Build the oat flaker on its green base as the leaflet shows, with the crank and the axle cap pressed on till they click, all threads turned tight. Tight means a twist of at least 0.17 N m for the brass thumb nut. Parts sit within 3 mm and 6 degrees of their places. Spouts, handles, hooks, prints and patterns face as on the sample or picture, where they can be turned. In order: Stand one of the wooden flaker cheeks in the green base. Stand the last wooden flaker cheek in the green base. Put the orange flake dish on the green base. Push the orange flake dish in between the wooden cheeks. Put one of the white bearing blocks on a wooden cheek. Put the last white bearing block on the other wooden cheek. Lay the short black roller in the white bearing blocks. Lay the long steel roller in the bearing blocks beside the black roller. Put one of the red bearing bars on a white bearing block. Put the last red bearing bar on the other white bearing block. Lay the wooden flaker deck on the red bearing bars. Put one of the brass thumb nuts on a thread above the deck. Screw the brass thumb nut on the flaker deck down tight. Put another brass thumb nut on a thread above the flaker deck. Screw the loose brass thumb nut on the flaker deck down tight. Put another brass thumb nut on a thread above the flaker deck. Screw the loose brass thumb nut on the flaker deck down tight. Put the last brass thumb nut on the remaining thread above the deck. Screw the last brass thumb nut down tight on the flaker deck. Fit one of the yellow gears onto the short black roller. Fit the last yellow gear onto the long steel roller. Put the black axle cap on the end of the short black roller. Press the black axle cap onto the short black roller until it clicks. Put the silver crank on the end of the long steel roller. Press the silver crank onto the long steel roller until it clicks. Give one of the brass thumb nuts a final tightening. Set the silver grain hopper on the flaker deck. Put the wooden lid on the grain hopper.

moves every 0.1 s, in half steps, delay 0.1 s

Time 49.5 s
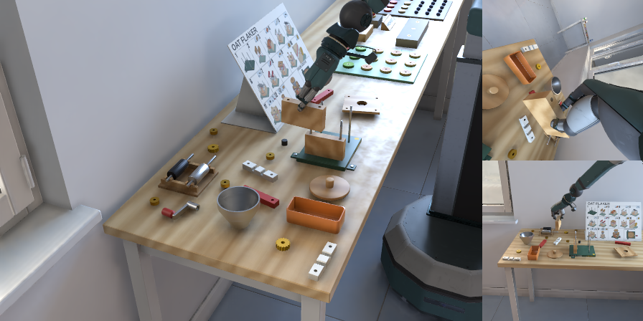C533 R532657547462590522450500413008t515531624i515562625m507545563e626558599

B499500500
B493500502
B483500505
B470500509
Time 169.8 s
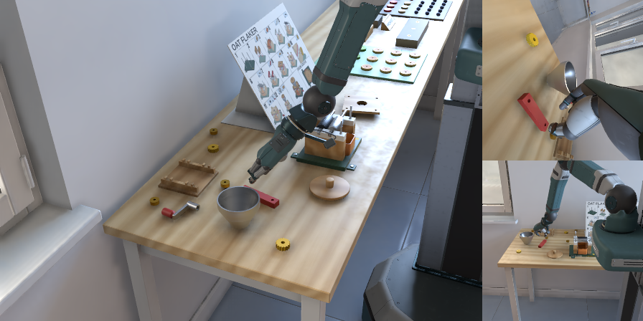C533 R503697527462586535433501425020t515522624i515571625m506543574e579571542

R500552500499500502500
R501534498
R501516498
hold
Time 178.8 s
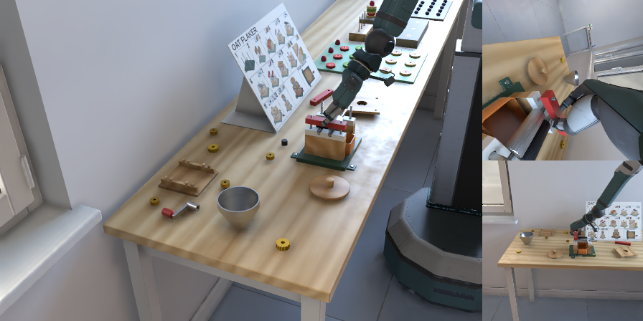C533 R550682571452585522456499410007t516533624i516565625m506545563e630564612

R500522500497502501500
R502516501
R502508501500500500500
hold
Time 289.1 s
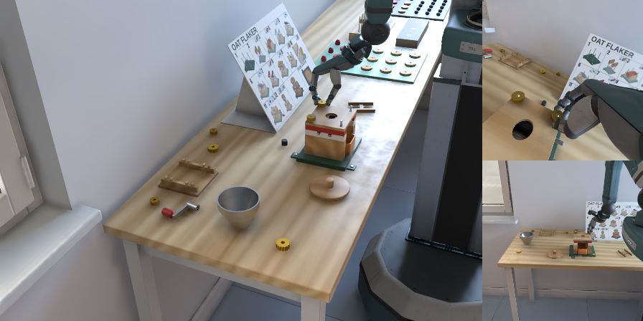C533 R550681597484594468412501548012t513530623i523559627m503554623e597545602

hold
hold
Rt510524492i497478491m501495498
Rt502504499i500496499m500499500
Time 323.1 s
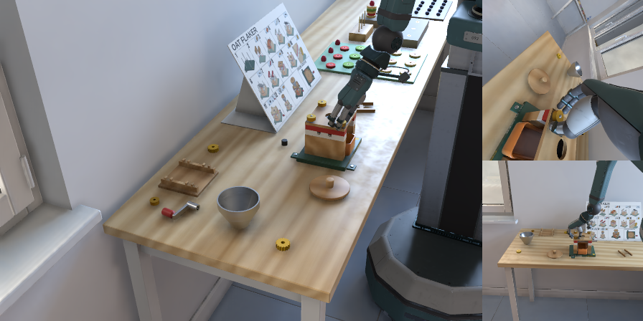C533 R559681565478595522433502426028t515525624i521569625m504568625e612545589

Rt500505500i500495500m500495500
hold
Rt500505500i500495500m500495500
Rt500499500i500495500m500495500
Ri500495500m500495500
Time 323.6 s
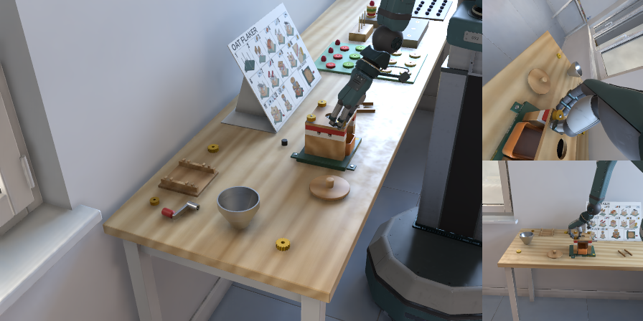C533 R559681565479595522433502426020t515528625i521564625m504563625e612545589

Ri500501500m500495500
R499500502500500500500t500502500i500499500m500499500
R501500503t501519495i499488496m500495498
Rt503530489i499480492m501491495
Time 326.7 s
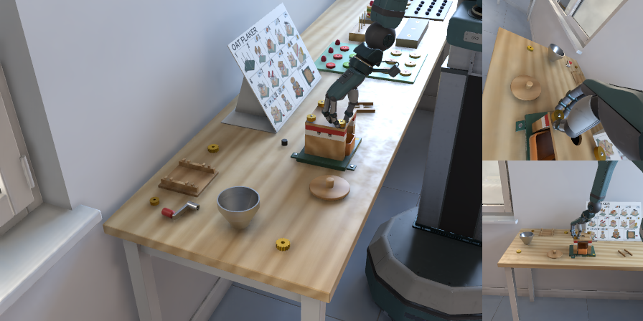C533 R558681566503600496405502468013t511531624i522560625m503557624e611545592

R497498507484526496500t513539480i497472486
R499498508482526497500
R499498508484526497500
R500498506484524497500t515538480m501489495
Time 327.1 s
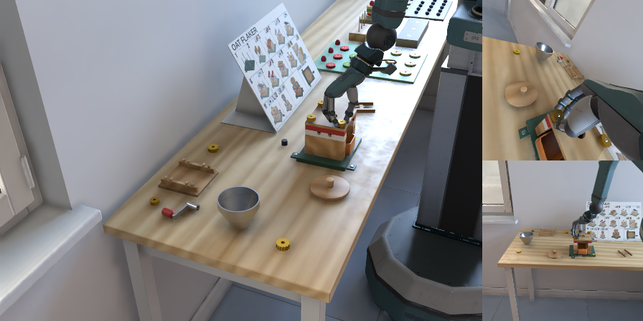C533 R559681567504598483401501486011t510532623i524560626m503557624e610545593

R500498506481524499500
R500498506480524500500
R501498507483522499500t518538480i495471485m501490496
R501498507485518500500
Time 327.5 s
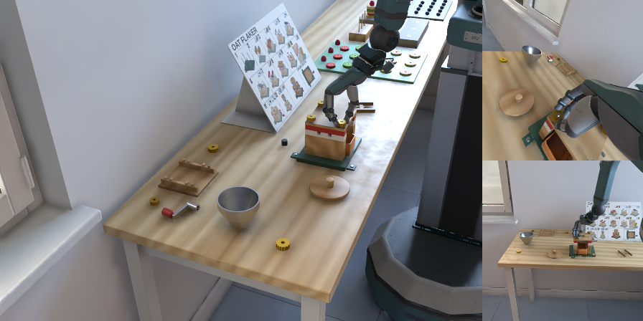C533 R559680567500595470400501503010t508533623i524560626m503556624e609546594

R500500506489514500500
Rt520538480i495470484m501491496
hold
hold
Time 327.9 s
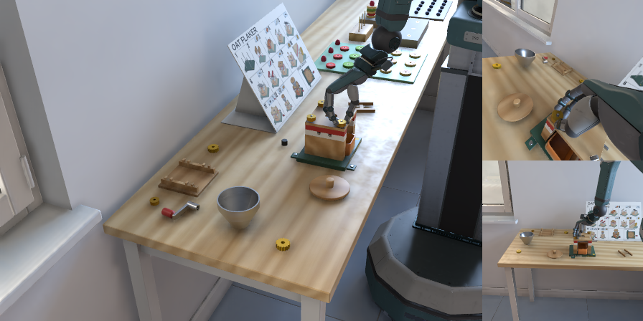C533 R559680567498593465400502510010t509533623i524560626m503556623e609547594

R500500500500500500500t521539479m501492497
hold
R499500502i496469483
hold
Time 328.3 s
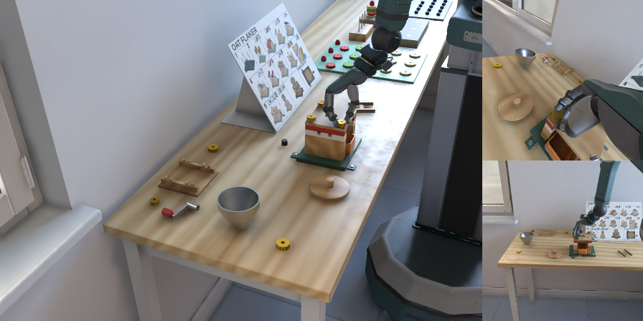C533 R559680567498594465400501509011t509533623i524561626m503556623e609547594

Rt517533485i496473487m501494498
Rt507513496i499489496m500498499
Rt499500500i501500500m500501500
Rt499497500i501503500m500503500
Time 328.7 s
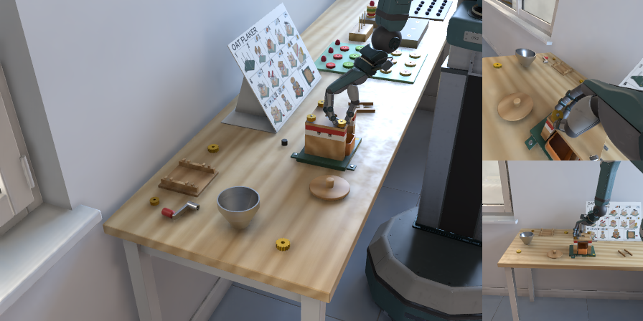C533 R559680567498594465400501509012t510531623i523562626m503556623e609547594

Rt500496500i500504500m500505501
Rt503493500i499508499m500512501
Rt505494500i498506499m500513502
Rt505497501i498503500m501513502
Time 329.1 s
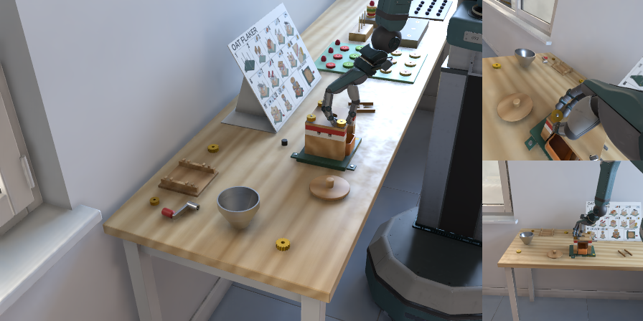C533 R559680567498593465400502509025t511525624i523568625m503563623e609547594

Rt503500501m501510502
Ri499499500m501508502
Rt501501500m501506502
R500502496509488499500
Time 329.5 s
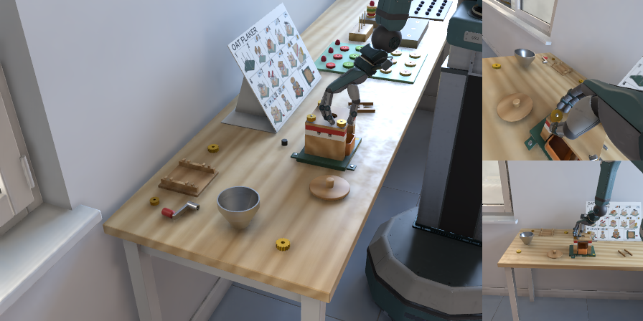C533 R559680567498593465400501510031t514524624i521569626m505571624e609546594

R499500493520476500500m500504503
R498500490526466500500m500503502
R498502488528464501500m499501502
R500502489526462505500
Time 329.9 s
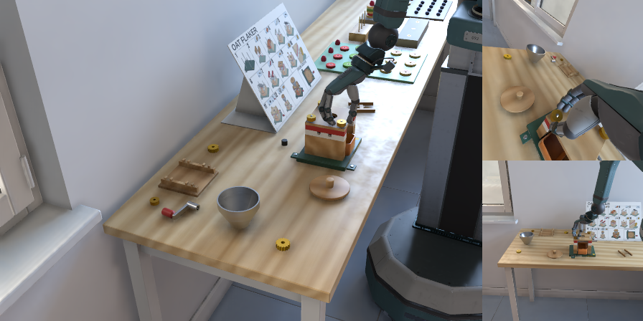C533 R558680567503598479400501491031t515525624i521569625m505573626e610545594

R502502490526462506500m500500501
R501502492526462506500m500499500
R501502492525462508500
R503500493524462510500m500498500
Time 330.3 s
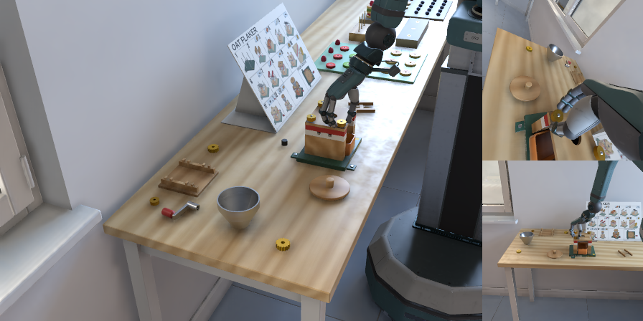C533 R558681566501600499407501464031t515525624i521569625m504572626e611545592

R505500493523462512500m500498499
R504500495522462514500m500498499
R504502495522464516500
R506502496520466515500
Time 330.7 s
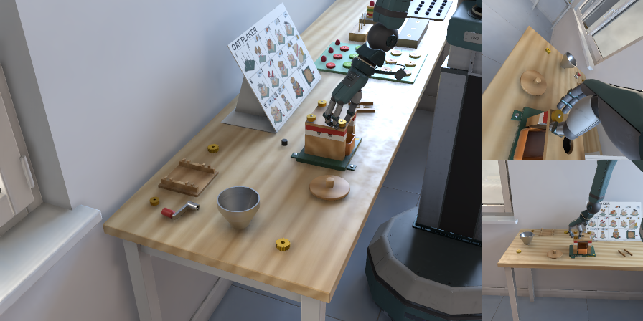C533 R559681566490598515421501439029t515525624i521569625m504570626e612545591

R505502498516470513500
R503500499509482508500
R501500498503494503500
hold
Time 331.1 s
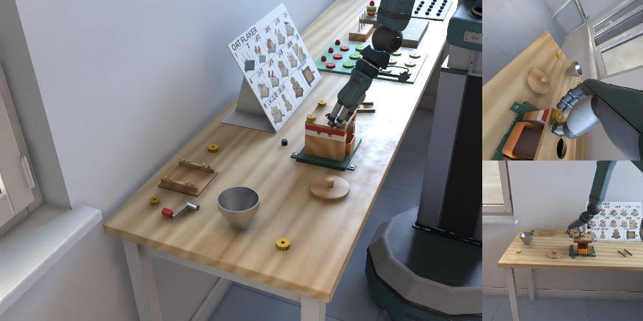C533 R559681566478595522433502426029t515525624i521569625m504569625e612545589

R500500500
Rt500504500i500496500m500495500
Ri500495500
Rt500504500i500495500m500495500
Rt500499500i500495500m500495500
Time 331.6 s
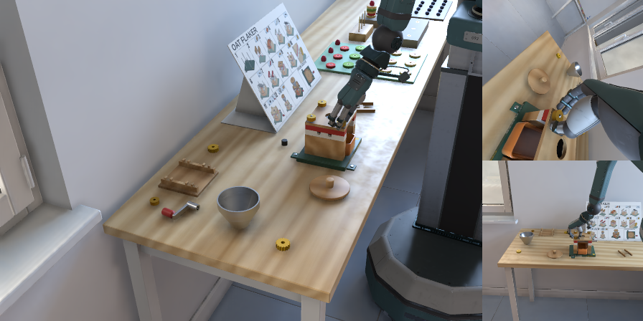C533 R559681566478595522433502426024t515527624i521566625m504566626e612545589

Ri500495500m500495500
Ri499500500m500494500
Rt500501500i500498500m500499500
Rt501515496i499490496m500496497
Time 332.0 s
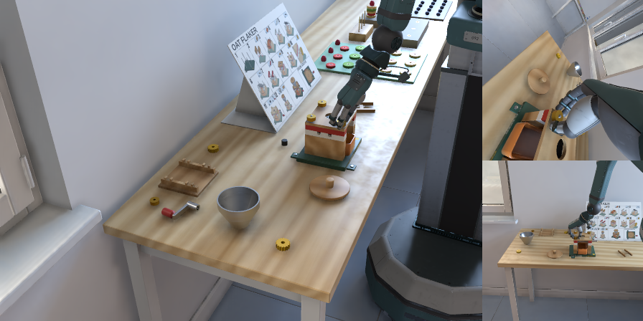C533 R559681565478595522433502426021t515526624i521563626m504561626e612545589

Rt503529490i499480492m500491495
Rt503529489i499480492m500490495
Ri499480492m501490495
Rt503528489m501489496
Rt503529488i499479491m501489495
Rt503530488
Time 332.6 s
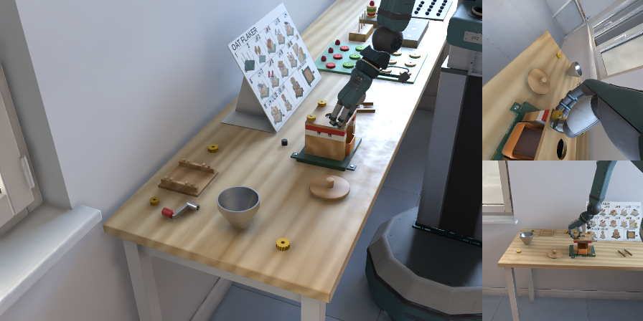C533 R559681565479595522433502426016t515530624i521561625m504560625e612545589

hold
R499500502497506497500t503534485i497477490m501487494
R497500501492516492500t504537482i496475488m501486493
R497500503488522488500t504538482i497474488
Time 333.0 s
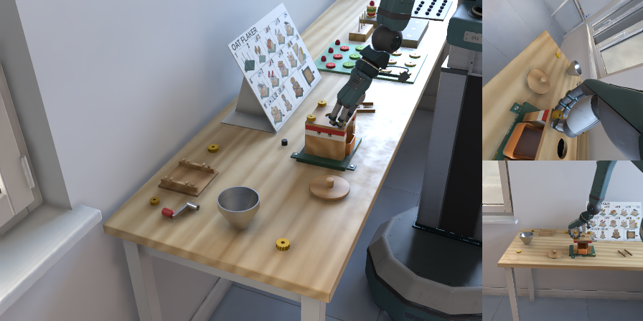C533 R559681565481596521430502428015t515530624i521560625m504560625e612545590

R496498505488524488500
R496500505487524490500
R496500505487524490500
R495498507487524490500
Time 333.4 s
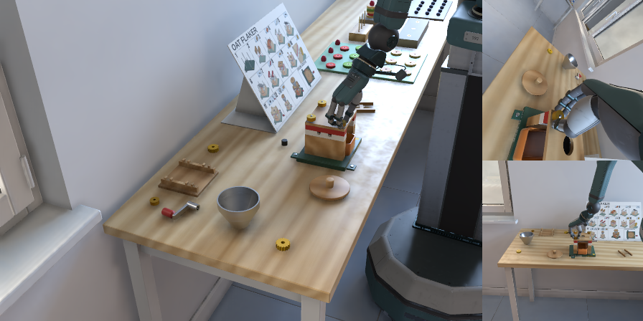C533 R559681565492599513419501441014t513530624i523559625m504560625e612545590

R495498507486524492500
R495498507486526492500t509538482
R494498508486526492500
R496498509485526494500
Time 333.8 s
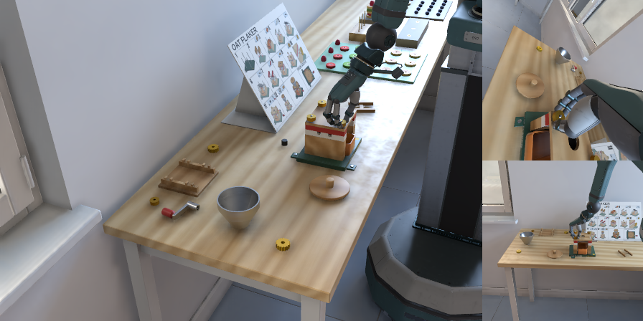C533 R559681565500600504410502457013t510531623i523558625m505560625e611545591

R496498509485526494500t512538481
R495498511484526496500
R495498511484526496500
R497498512483526495500t515537481i496476487
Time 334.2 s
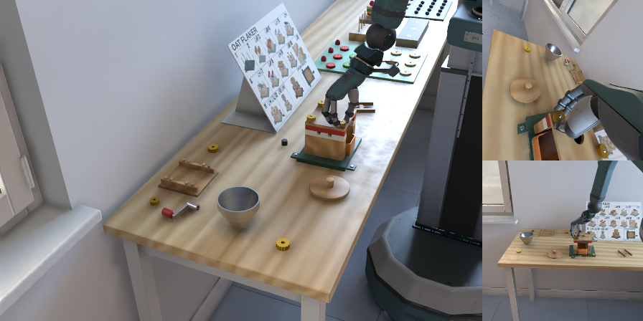C533 R559681566504600492404501473013t509532623i524558625m505560625e611545592

R497498512482526497500
R497498512482526497500
R497498512481526499500
R498498514481526499500t516537481i496475487
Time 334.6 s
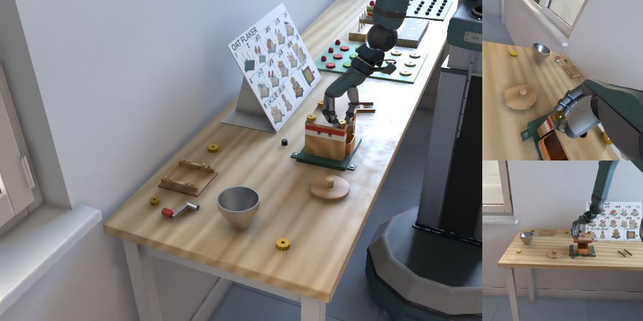C533 R559681566503598479400501491013t509531623i523559625m505561624e610545593

R500500515481526499500
R501500509483522499500t516538481i497473486m500488495
R500498504487518501500i497471485m500493497
R501496503491510501500
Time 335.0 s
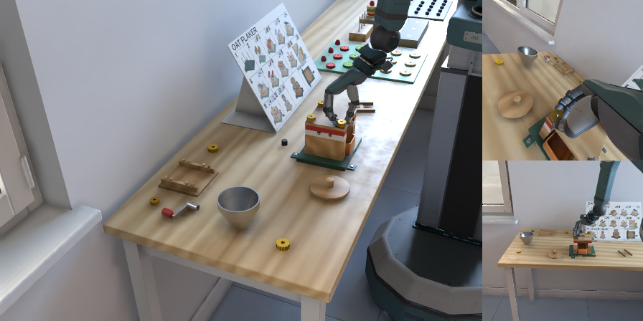C533 R559681567499594467400502507011t512532623i523561626m505555623e609546594

hold
Rm500494498
hold
R500500500500500500500
Rt516538480
hold
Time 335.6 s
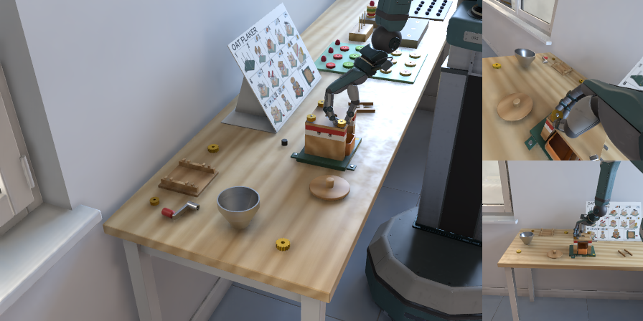C533 R559681567498594465400501509012t512532623i521561626m504555623e609547594

hold
Rt516536483i499473487m500495499
Rt508517495i499487496m500498500
Rt500499500i501500500m500501500
Rt500498500i501502500m500503500
Rt500496500i500504500m500505500
Rt502493500i499507499m500511501
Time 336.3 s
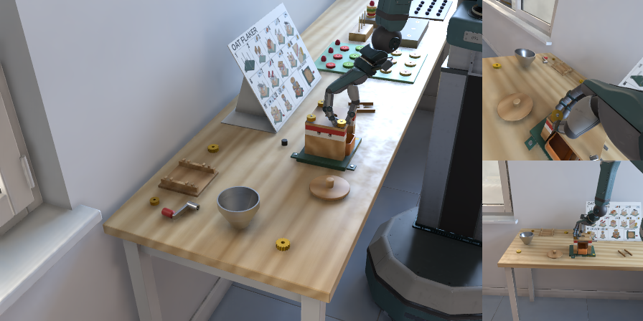C533 R559680567498593465400501509017t511529623i522564626m504557623e609547594

Rt504494501i499507499m501513502
Rt503497501i500503500m501513503
Rt502500500m501510502
Rt501501500m500508502
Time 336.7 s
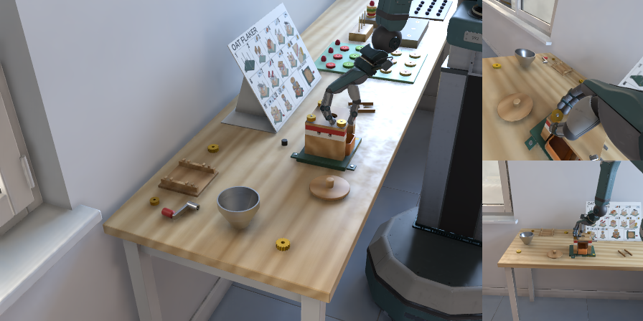C533 R559680567498593465400501509031t514523624i521570626m505568624e609547594

R500502500i500499500m500507502
R499502497507492499500
R498500495517478501500t500501500m500505502
R498500490525468502500m499504502
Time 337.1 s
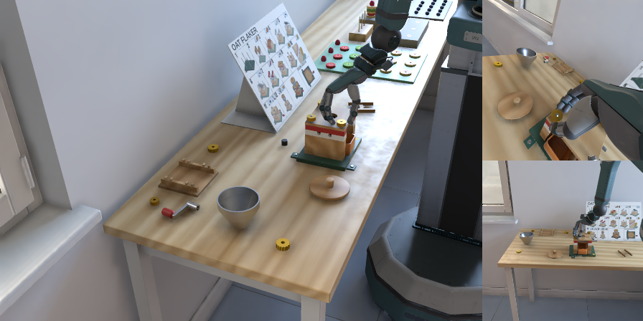C533 R559680567499595468400501505031t515524624i521569626m505572625e609546594

R498502488528464501500m499502502
R500502489527462503500m499500502
R502502490526462505500m500499501
R502502490526462506500
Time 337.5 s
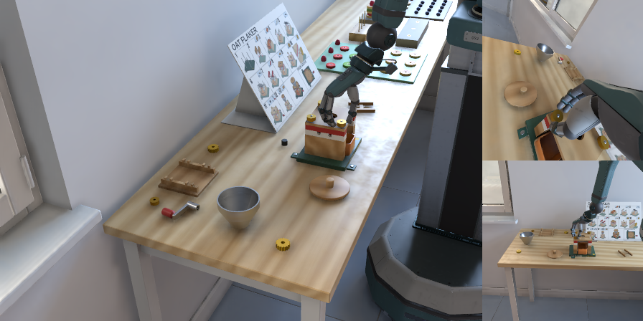C533 R558680567503599488402500479031t515525624i521569626m504573626e610545593

R502502490525462508500m500499500
R503500493524462510500m500499500
R504500495524462510500m500498500
R504500495523462512500m500498499
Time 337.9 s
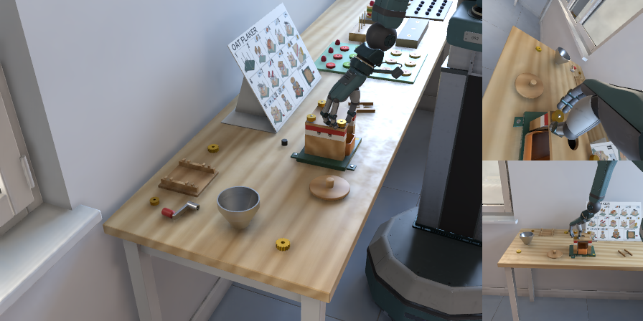C533 R559681566497600507412501452030t515525624i521569626m504571627e611545592

R504502495522462516500m500498499
R504502495519466517500
R506502496517470516500
R503500497511480509500
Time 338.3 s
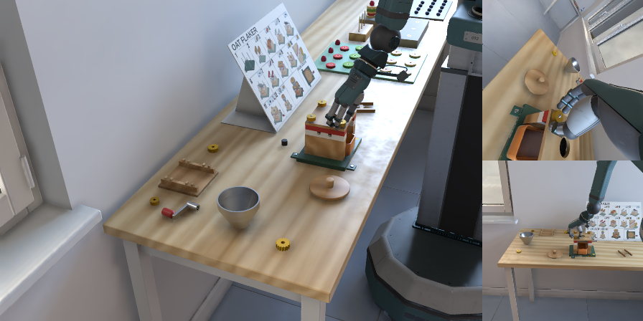C533 R559681565482596520428501430029t515525624i521569626m504569626e612545590

R501500498505492504500
R500500500
hold
hold
hold
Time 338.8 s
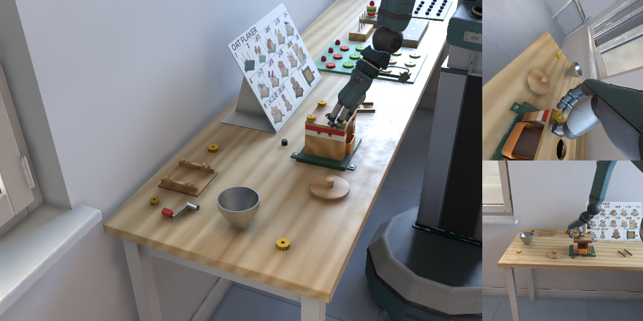C533 R559681565478595522433502426029t515525624i521569626m504569626e612545589

Rt500504501i500494500m500494500
hold
Rt500504500i500494500m500494500
Rt500500499i500493500m500494500
Ri500493500m500494500
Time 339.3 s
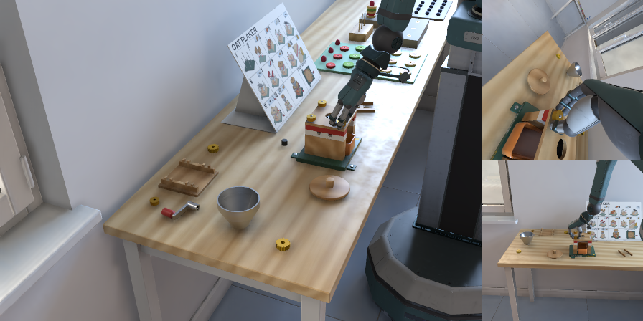C533 R559681565478595522433502426021t515527625i521563626m504563626e612545589

Ri500499499m500494499
Rt501509498i499493497m500497498
Rt502525492i499483493m501494496
Rt504538485i498474489m501489494
Rt504535485
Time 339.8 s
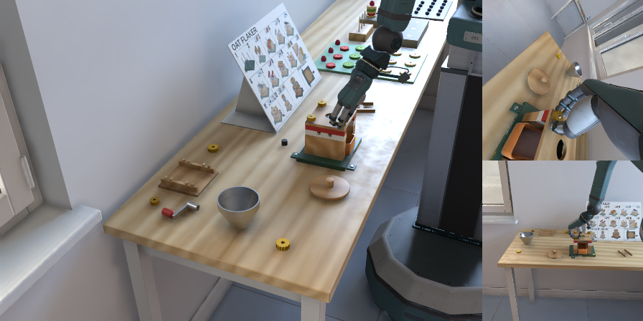C533 R559681565478595522433502426017t515528624i521560625m504559625e612545589

Rt505536484i497475488m500488494
Rt506540481i496473487m501487494
Ri496473486m501487494
Rt506536484i497475488m501489495
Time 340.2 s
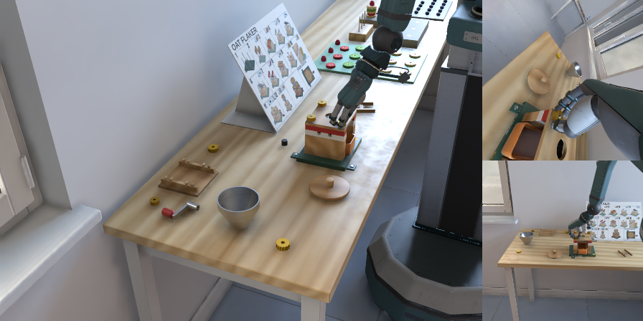C533 R559681565478595522433501426015t514529624i522560626m504559625e612545589

R499500502496508494500t507539481i498472486m500487493
R498498504491516490500
R497498503489522489500
R496498505488524488500t508539481
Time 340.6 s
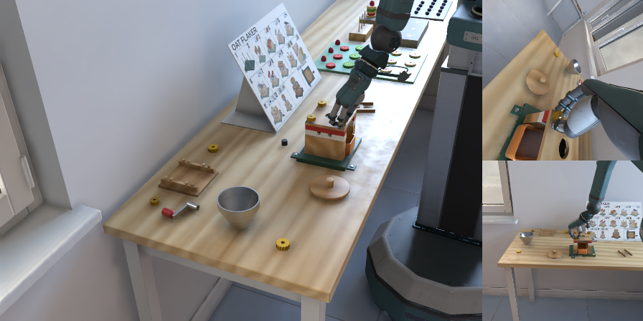C533 R559681565484597519427502431015t513529624i522559626m504559625e612545590

R495498507487524490500
R494500508487524490500
R494498508487526490500
R494498508486526492500
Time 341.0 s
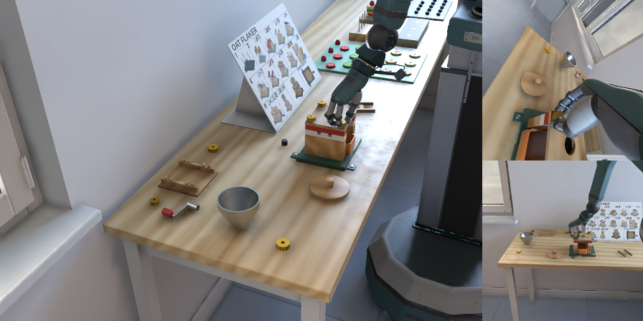C533 R559681565494599511417502445014t516530624i522558625m504560625e612545591

R496498509486526492500
R495498511486526492500
R495498511485526494500
R495498511483526495500
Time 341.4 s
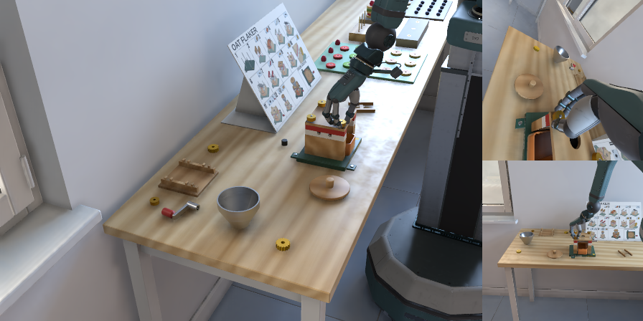C533 R559681565501600501408502461013t514530623i522558625m503560625e611545592

R495498511483526495500
R495498513483526495500
R496498514484526496500
R496498514484526497500
